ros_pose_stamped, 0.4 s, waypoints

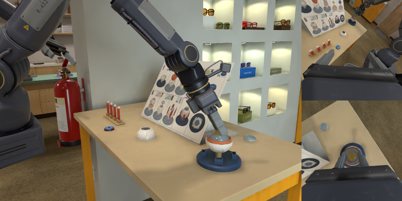R 443 -614 880, 32 -35 -88, -73 -68 1, 38. L 370 31 1071, 1 -82 -57, -92 -23 31, 110. Base. Camera -157 -869 1103, 75 63 -22, 63 -77 -3
right_pose: {position: {x: 0.4430, y: -0.6145, z: 0.8801}, orientation: {x: 0.889, y: -0.388, z: 0.222, w: 0.101}}
right_gripper: {position: 0.0379}
left_pose: {position: {x: 0.3702, y: 0.0305, z: 1.0715}, orientation: {x: 0.739, y: -0.486, z: 0.262, w: 0.385}}
left_gripper: {position: 0.1100}
base: {forward: 0.0000, left: 0.0000, turn_left: 0.000}

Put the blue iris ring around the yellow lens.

right_pose: {position: {x: 0.4436, y: -0.5794, z: 0.9162}, orientation: {x: 0.909, y: -0.339, z: 0.228, w: 0.085}}
right_gripper: {position: 0.0579}
left_pose: {position: {x: 0.3703, y: 0.0304, z: 1.0714}, orientation: {x: 0.739, y: -0.486, z: 0.262, w: 0.386}}
